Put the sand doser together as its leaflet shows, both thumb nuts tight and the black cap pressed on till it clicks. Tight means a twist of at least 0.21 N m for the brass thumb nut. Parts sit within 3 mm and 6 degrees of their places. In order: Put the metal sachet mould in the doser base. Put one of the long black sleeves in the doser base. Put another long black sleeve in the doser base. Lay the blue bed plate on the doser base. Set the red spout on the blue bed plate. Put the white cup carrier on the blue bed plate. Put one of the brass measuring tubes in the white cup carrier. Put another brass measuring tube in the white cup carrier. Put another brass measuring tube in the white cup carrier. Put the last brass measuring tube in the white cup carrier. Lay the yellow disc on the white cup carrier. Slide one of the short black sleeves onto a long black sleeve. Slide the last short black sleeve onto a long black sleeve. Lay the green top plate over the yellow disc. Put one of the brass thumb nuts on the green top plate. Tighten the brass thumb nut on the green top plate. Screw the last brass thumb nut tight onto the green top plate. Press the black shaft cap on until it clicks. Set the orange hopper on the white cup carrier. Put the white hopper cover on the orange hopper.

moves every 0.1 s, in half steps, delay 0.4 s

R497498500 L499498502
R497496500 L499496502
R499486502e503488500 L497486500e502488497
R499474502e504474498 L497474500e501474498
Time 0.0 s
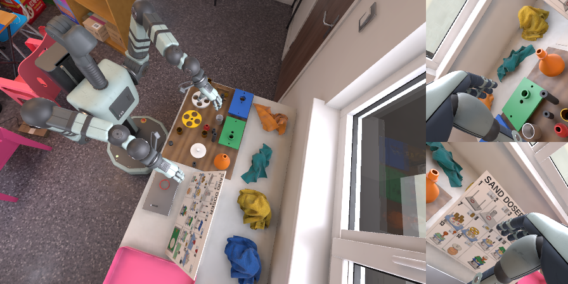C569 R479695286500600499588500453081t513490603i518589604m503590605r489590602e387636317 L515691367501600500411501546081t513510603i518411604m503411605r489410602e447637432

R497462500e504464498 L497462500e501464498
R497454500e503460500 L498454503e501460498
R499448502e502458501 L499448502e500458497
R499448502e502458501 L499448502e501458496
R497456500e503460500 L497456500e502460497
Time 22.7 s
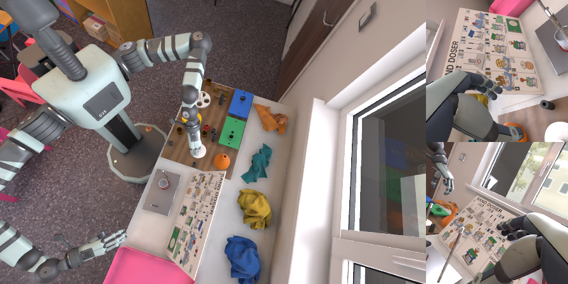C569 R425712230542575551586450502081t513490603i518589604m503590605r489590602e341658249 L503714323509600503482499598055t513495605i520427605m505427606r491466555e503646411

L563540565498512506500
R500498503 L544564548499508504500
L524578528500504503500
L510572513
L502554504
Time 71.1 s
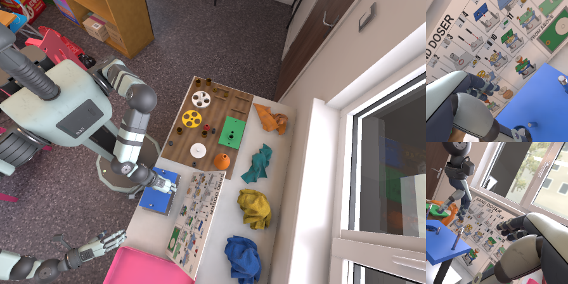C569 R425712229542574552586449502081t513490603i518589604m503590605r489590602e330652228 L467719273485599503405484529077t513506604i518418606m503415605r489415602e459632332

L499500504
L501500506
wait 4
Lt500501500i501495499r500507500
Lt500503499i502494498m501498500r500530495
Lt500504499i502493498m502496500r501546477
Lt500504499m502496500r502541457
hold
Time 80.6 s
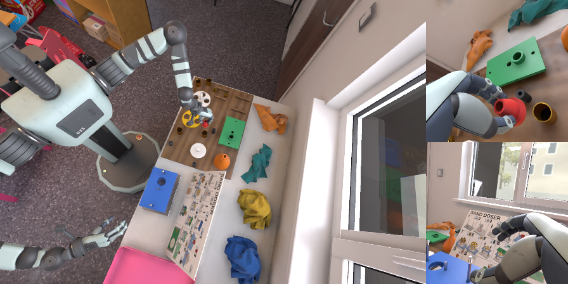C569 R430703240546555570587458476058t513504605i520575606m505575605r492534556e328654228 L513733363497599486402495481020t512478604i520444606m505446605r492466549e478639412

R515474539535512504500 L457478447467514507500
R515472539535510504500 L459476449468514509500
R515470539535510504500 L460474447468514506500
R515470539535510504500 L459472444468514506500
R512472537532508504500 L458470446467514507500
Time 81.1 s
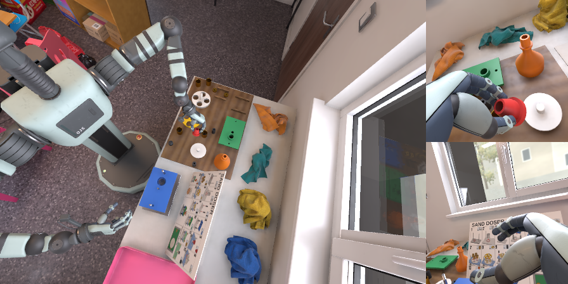C569 R436696251551532579585473455058t513504605i520575606m505575605r492534556e329656228 L502726346487590458401485498020t512478604i521445605m505446605r492464547e473646425

R510478533529508505500 L457466445467516507500
R509492524520506503500 L457464445467516507500
R505508514512504501500 L458462443467514507500
R501510506506502499500 L458460443468514506500
L458458443468514506500
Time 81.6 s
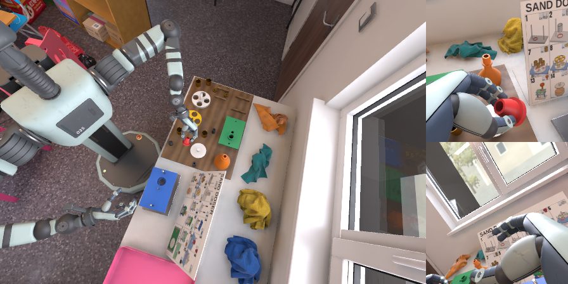C569 R440688262558508581581494442058t513504605i520575606m505575605r492534556e332656227 L490718330475572436403481517020t512478604i521445605m505446605r492464547e471655430

L458454443467514507500
R497498500500500500500 L458452443467516507500
L458450443467516507500
L458450443467514507500
L456450442467514507500
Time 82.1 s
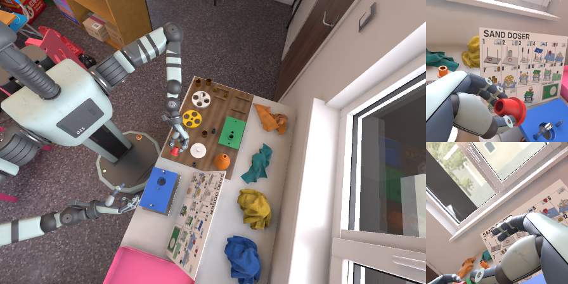C569 R442688265561500579579501439058t513504605i520575606m505575605r492534556e335657226 L479707314461548422408484536020t512478604i521445605m505446605r492464547e474653425

L456450442467514507500
L460452447470512507500
L465460453474512505500
R498498503 L474482468480508503500
L483502482488504503500
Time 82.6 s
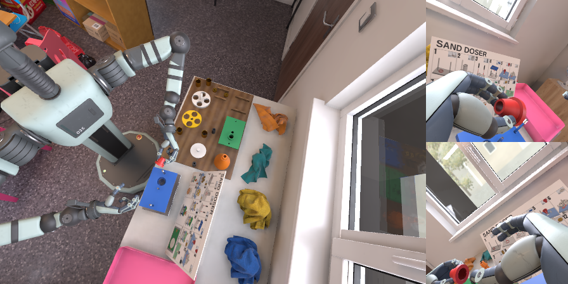C569 R442688265561500579579502439058t513504605i520575606m505575605r492534556e335657226 L467693297446520418416492553020t512478604i521445605m505446605r492464547e483652411

L492506494493502502500
hold
hold
hold
hold
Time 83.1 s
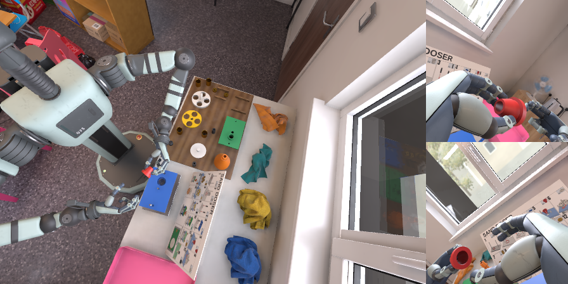C569 R442688265561500579579502439058t513504605i520575606m505575605r492534556e335657226 L459685286439501421421500561020t512478604i521445605m505446605r492464547e488657395

hold
R500500500 Lt503483495i498510497r500499499
R500502500
hold
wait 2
R512498521500502500500
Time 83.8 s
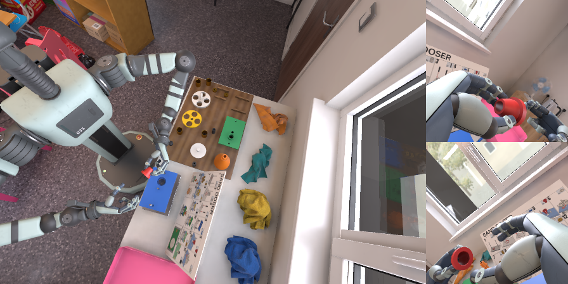C569 R442688265561500579579502439058t513504605i520575606m505575605r492534556e335657226 L459685286438500421421500562020t513478604i520445605m505446605r492464547e488658395

R528498539500504500500
R537498548500504500500
R535498547500504500500
R528500539
R522500534500502500500
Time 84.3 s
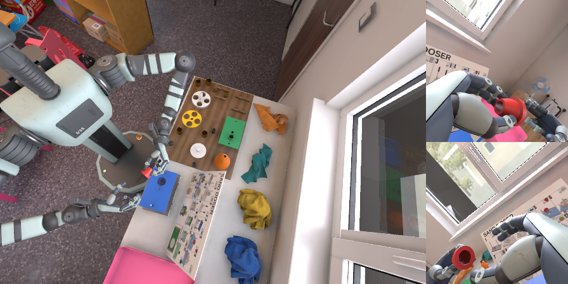C569 R444688268562500579578501438058t513504605i520575606m505575605r492534556e338657225 L459685286438500421421500562020t513478604i520445605m505446605r492463546e488658395

R519498527
R518498523
R511498516
hold
hold
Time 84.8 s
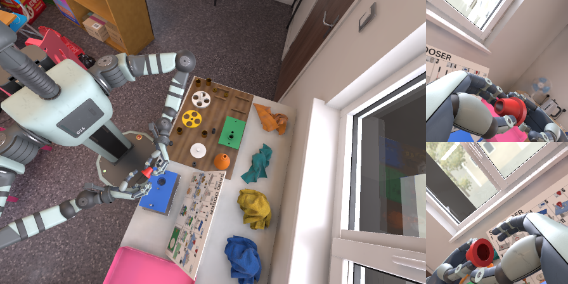C569 R452688278564500577577502436058t513504605i520575606m505575605r492534556e354657224 L459685286438500421421500562020t513478604i520445605m505446605r492463546e488658395

hold
hold
Rt500501500m500498500
Rt500504500i500496500m500495500
hold
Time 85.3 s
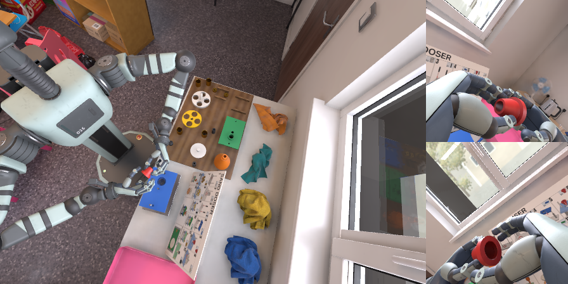C569 R455688281564500577577502436058t513504605i520575606m505575605r492534556e359658225 L459685286438500421421500562020t513478604i520445605m505446605r492463546e488658395

Rt500504500i500496500m500495500
Rt500504500i500496500m500495500
Ri500496500m500495500
Rt500504500i500496500m500495500
Rt500504500i500495500m500495500
Rt500504500i500495500m500495500
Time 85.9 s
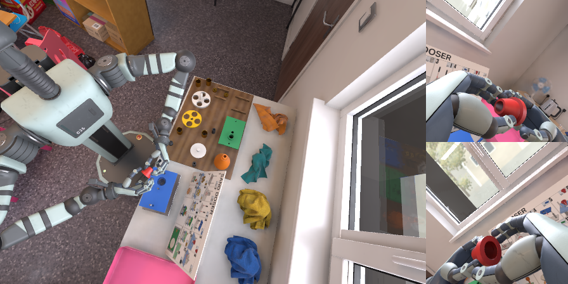C569 R455688281564501577577502436049t513508605i520571606m505569605r492534556e359658225 L459685286438499421421500562020t513478604i520445605m505446605r492463546e488658395

Rt500504500i500495500m500499500
Rt500504500i500494500m500501500
Rt500503499i500498499m500498499
Rt500509498i500495499m500494498r500500498
hold
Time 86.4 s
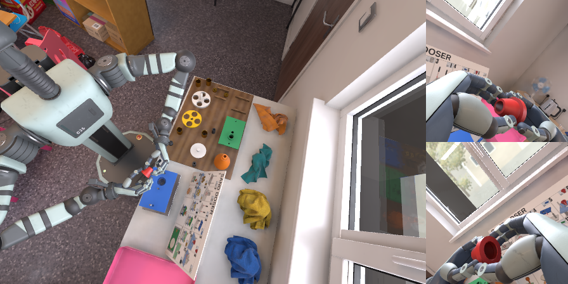C569 R455688281564501577577502436037t513514605i520564606m505563606r492534556e359658225 L459685286438499421421500562020t513478604i520445605m505446605r492463546e488658395

Rt501511498i499494499m500494499r500500497 Lt501483495i498511497m501506498
Ri499493499
Rr500500498
Rr500500498
Rr500500498
Lt501487497i498508498m500504499
Rr500500498 Lt500496499i499503499m500502499
Lt500501500i501500500m500499500
Li500499500
Rr500501498 Li500499500m500499500
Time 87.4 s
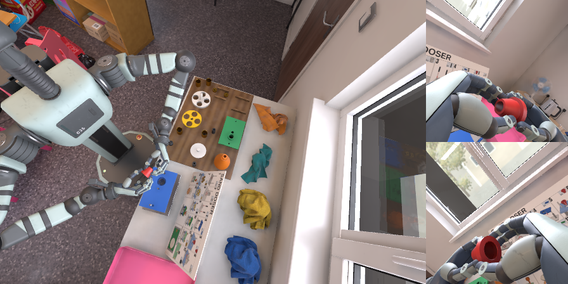C569 R455688281564501577577501436034t513516604i520563605m505562605r492534551e359658225 L459685286438500421421500562020t513478604i520445606m506446605r492463546e488658395

Lt500500499i500499500m500499500
Lt500502500i500497500m500497500
Lt500506500i500493500m500492500r500501502
Lt500509500i500490500m500489500r500502505
Lt500507500r500502506
Lm499495500r500502506
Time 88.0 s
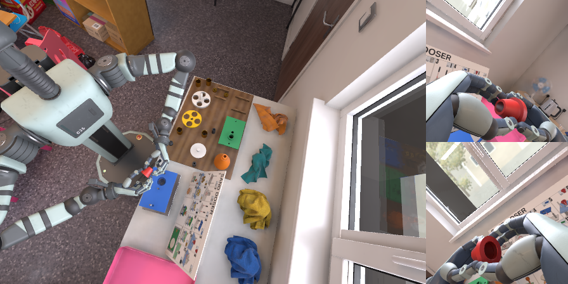C569 R455688281564501577577502436034t513516604i520563605m505562605r492535548e359658225 L459685286438499421421500562025t513481604i520443606m506444605r492463546e488658395

Lt500501500r500501504
R499500502 L500498503
R499502502495498504500 L512500517r500500501
R500506503487498508500 L525500534r500500501
R504514505479498512500 L535506549502502497500e483504565
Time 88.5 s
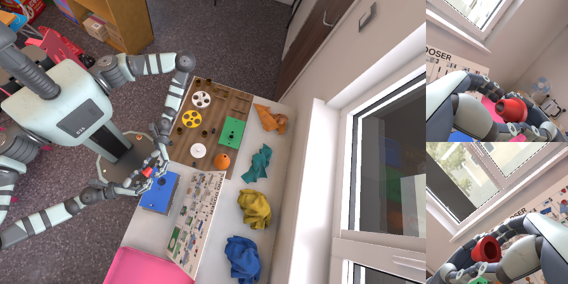C569 R455688281564501577577502436034t513515604i520562605m505562605r492535547e359658225 L459685286438499421421500562044t513489604i520433606m506433605r492466553e488658395

R505520506474496515500 L541514559506502495500e477502573
R505524504471494518500 L543538555513506490500
R506526502470494520500 L539558547519510482500
R506526502470496520500 L534570541521510478500
R506526502467496520500 L532572537522510477500
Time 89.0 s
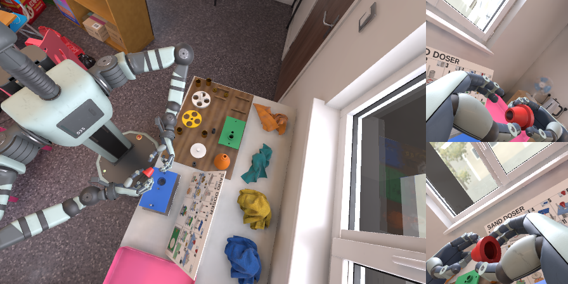C569 R455691281562514577578499437034t513515604i520562605m505562605r492535547e358654225 L465687294438502422422501562044t513489604i520433606m505433605r492466555e486658404

R505526504467496520500 L529572537524510478500
R504526505468494519500 L529572537524512478500
R505526506468494519500 L527566533521510478500
R506526505470496520500e541458531 L523558530519508482500
R506526505470496520500 L518544523515506486500
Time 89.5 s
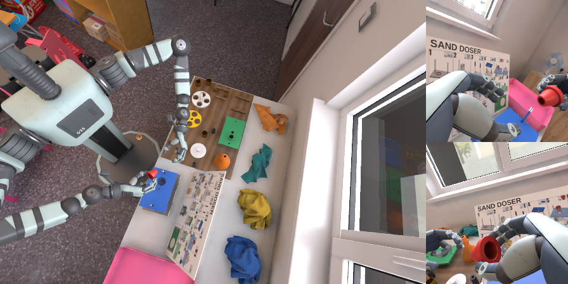C569 R457699281553546571581496442034t513515604i520562605m505562605r492535547e362641229 L475705306434527430427502569044t513489604i520433606m505433605r492466555e481657415

R505528506468494519500 L511530516511506488500
R504526505468494519500 L504514508
R505526504470496520500
R505526506470496520500 L497498500
R505526506468496519500
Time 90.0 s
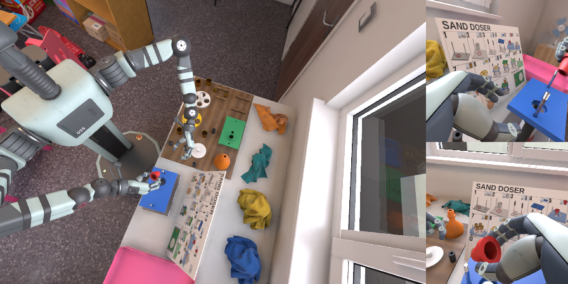C569 R459708282539574556585495448034t513515604i520562605m505562605r492535547e373629237 L482721314435549441433500574044t513489604i520433606m505433605r492466555e482656414

R505528506468494519500
R506528505468494519500
R504528505470496520500
R504528505471496518500
R504526505472496517500
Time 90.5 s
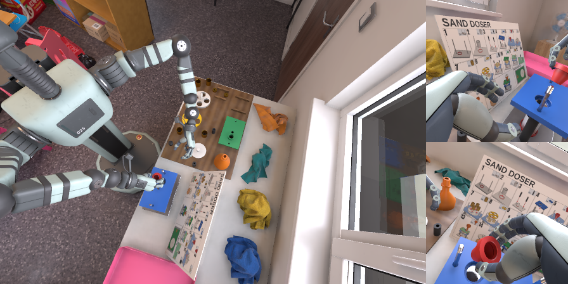C569 R460716282521592532589496454034t513515604i520562605m505562605r492535547e387620253 L483723315435550443434501575044t513489604i520433606m505433605r492466555e482656413

R504524505474496515500
R500526503483496510500
R499528502492498504500
R497518498t502511499r500501499
hold
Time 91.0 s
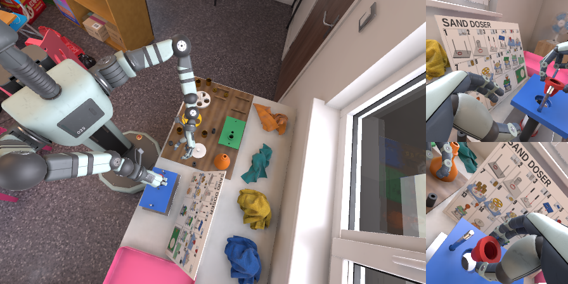C569 R462724283504600506591499459034t513515604i520562605m505562605r492535547e400618271 L483723315435550443434501575044t513489604i520433606m505433605r492466555e482656413

R497498500500500500500
hold
hold
hold
hold
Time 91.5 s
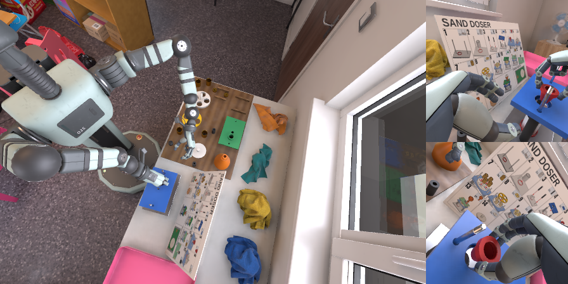C569 R462728283500600500592500460034t514515605i520562605m505561605r492536547e406621276 L483723315435550443434501575044t513489604i520433606m505433605r492466555e482656413

R497500498
R495500496 L496498499
hold
Rt500511498
R497498500
hold
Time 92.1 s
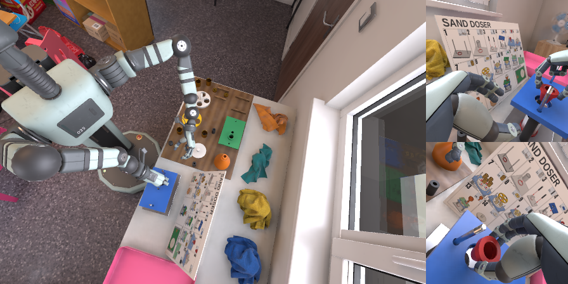C569 R462728283500600500592500460034t514515605i520562605m505561605r492536546e406621276 L483723315435550443434501575044t513489604i520433606m505433605r492466555e482656413

R497498498499500502500
R498500496499500504500
R499500494
R498500496499500502500
hold
hold
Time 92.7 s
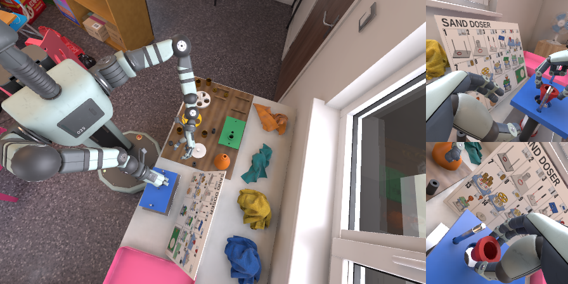C569 R462728283500600499592500460034t514515605i520562605m505561605r492536546e406621276 L483723315435550443434501575044t513489604i520433606m505433605r492466555e482656413

R497502500
R497508500
R497510500
R497510500
R497514500
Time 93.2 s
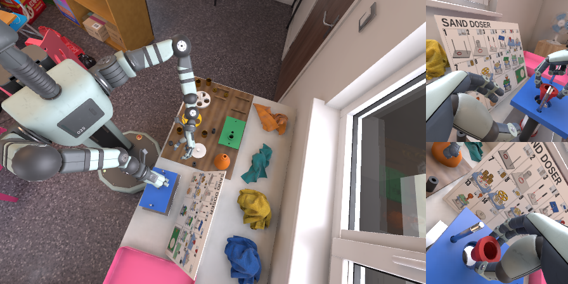C569 R462728282498600499592501460034t514515605i520562605m505561605r492536546e406621276 L483723315435550443434501575044t513489604i520433606m505433605r492466555e482656413

R497518500t499511498
R497520500
R497518500
R497510500
hold
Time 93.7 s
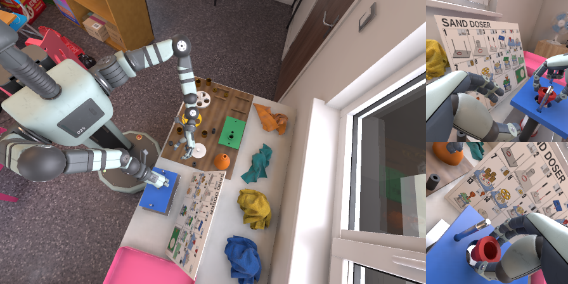C569 R462732282498600499592501460034t514515605i520562605m505561605r492536546e407624276 L483723315435550443434501575044t513489604i520433606m505433605r492466555e482656413

hold
Rt501509499i499495499m500496499 Lt500498500i500502500m500502500
Rt500503500i500498500m500499500 Lt500495500i500505500m500505500
Rt500499500i500501500m500501500 Lt500495500i500505500
Lt500495500i500506500m500505500
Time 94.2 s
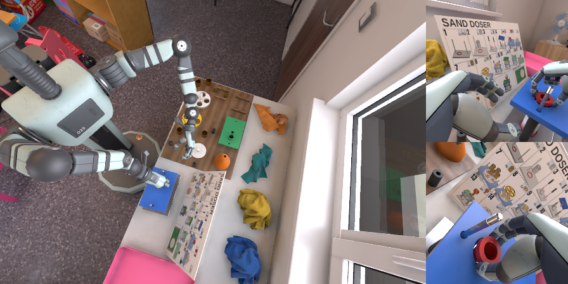C569 R462735282498600499592501460034t512515605i520562605m505562605r492536546e409626276 L483723315435550443434501575044t513489604i520433606m505433605r492466555e482656413

Ri500501500m500501500 Lt500496500m500504500
Rt500499500i500501500m500501500 Lt500499500m500501500
Rt500497500i500504500m500503500 Lt500493499i499505499m500504499r500500499
Rt500493500i500508500m500508500r500499502 Lt500499500i500500499m500501500r500499500
Rt500495500i500509500r500499504 Lt500498500i500501500m500501500r500499500
Rt501498500i500507500m500507500r500499504 Lt500501500i500498500r500500501
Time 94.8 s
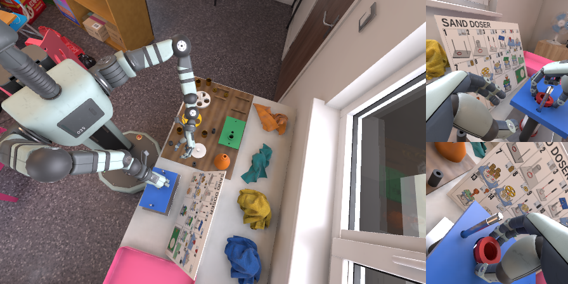C569 R462735282498600498592501460037t512513605i520563605m505563605r492536546e409626276 L483723315435550443434501575032t513484604i520440606m505439605r492466555e482656413

R497496498i500501500r500499505 L499496502m500499500
R497476498i500498500r500499505 L500490513501504496500i500499500
R495454496500498497500m500499500r500499504 L504484531503508490500
R488438483505492494500 L512492554503514482500e477498543
R479430464510486490500m500498500r500500501 L516506575504520478500e474502548
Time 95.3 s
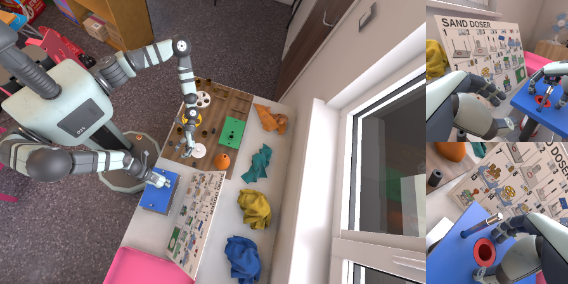C569 R462735282498600498592501460051t512508605i520572605m505570605r492535550e409626276 L483723315435550443434501575027t513480604i520441605m505441605r492466555e482656413

R473436442514478485500e406472399 L520514586506524475500e474496541
R470446430516474479500 L522514587508526473500
R467452425517472478500 L522514587508526473500
R465452426517472480500 L522514590506524472500
R467456430517472480500 L521514591506524472500
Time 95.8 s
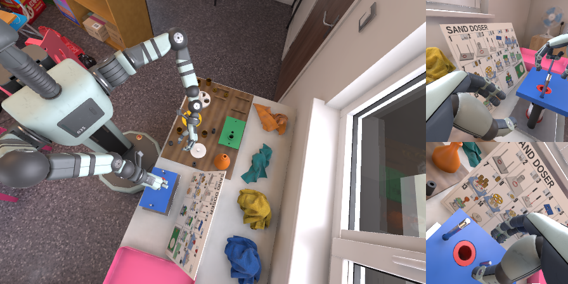C569 R460723278502600502594499465050t513508605i520571605m505571605r492534555e399617269 L486722327437559450442506581028t513481604i520440605m505440605r492466556e477655422

R469460429516472479500 L522514594506526472500
R468468426516472479500 L522512594508526473500
R468474426517472480500 L520510590508526473500
R467480425517472480500 L520510590508526473500
R467486427514472481500 L521508588505526474500e504468478
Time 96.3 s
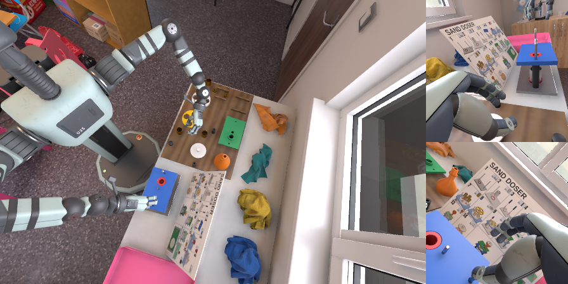C569 R453710259517596520598485488050t513508605i520571605m505571605r492534555e368620242 L492727351445577468465514593028t513481604i520440605m505440605r492466556e471651429

R467492427516472482500 L521508591506526472500e506474479
R467494430517472480500 L520508590508524473500
R468494436516474482500 L518508589506524475500
R472498441514476485500 L520506590505524474500
R479510459508482489500 L518506592505524474500
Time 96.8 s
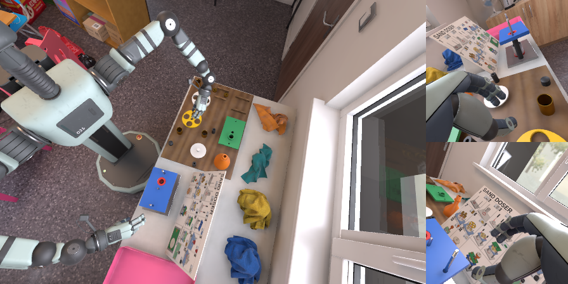C569 R445703239527587541594467510050t513508605i520571605m505571605r492534555e351634231 L499731377461591484491514599028t513481604i520440605m505440605r492466556e470642427

R487520478505490494500 L518508589506524475500
R493512492 L518510586506524475500
R497504500 L515514574506520479500
R499498502 L506524545502512487500
L501530518502504494500
